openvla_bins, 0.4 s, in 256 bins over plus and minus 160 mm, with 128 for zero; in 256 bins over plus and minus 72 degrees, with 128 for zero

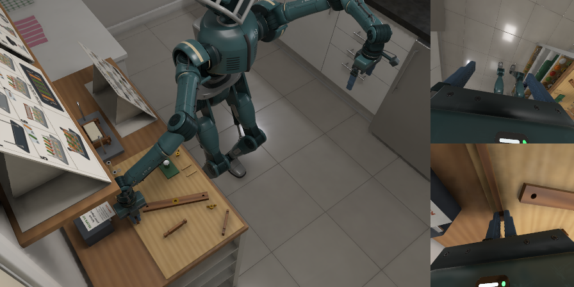R -309 295 1472, 9 69 72, 81 -47 35, 10. L 548 -244 1431, -1 59 81, -76 53 -39, 110. Base. Camera 1403, 1 -59 -81

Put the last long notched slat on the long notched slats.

128 124 123 128 128 128 1 128 128 128 128 128 128 255 128 128 128
